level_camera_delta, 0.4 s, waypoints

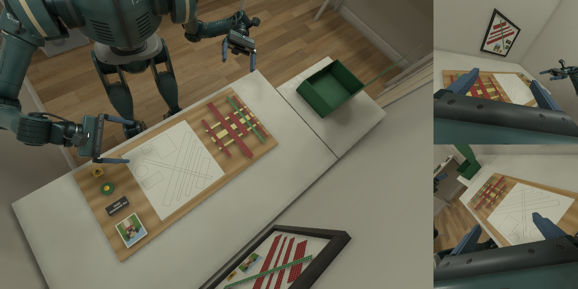R -197 596 220, 81 58 13, -1 24 -97, 110. L 168 562 547, -7 7 -100, -97 -26 5, 110. Base. Camera 802, 14 93 35, 99 -15 0

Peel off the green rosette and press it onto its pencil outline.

R462571421493544536500 L500499500500500500500 B500500500
